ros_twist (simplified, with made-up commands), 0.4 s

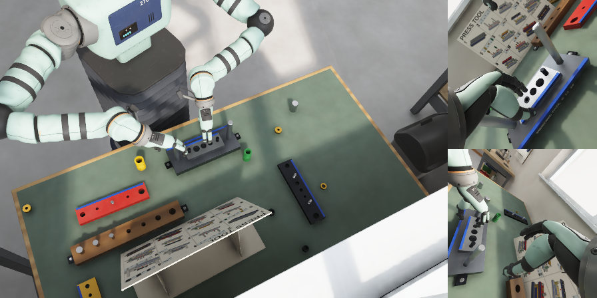R 447 -178 199, 9 15 -99, 79 59 16, 69, tips 12 -2 104, 20 80 106, 6 81 105. L 420 -18 72, 3 -2 -100, -88 48 -4, 35, tips 13 -15 104, 20 -63 105, 6 -63 105. Base. Camera 896 -439 1229, -30 33 -89, 68 73 4

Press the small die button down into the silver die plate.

right_twist: {linear: {x: 0.000, y: 0.000, z: 0.000}, angular: {x: 0.00, y: 0.00, z: 0.00}}
right_gripper: {position: 0.070}
right_thumb: {thumb_x: 0.000, thumb_y: 0.000, thumb_z: 0.000}
right_index: {index_x: 0.000, index_y: 0.000, index_z: 0.000}
right_middle: {middle_x: 0.000, middle_y: 0.000, middle_z: 0.000}
left_twist: {linear: {x: 0.005, y: 0.008, z: -0.004}, angular: {x: 0.00, y: 0.00, z: 0.00}}
left_gripper: {position: 0.035}
left_thumb: {thumb_x: 0.000, thumb_y: 0.000, thumb_z: 0.000}
left_index: {index_x: 0.000, index_y: 0.000, index_z: 0.000}
left_middle: {middle_x: 0.000, middle_y: 0.000, middle_z: 0.000}
cmd_vel: {linear: {x: 0.000, y: 0.000}, angular: {z: 0.000}}
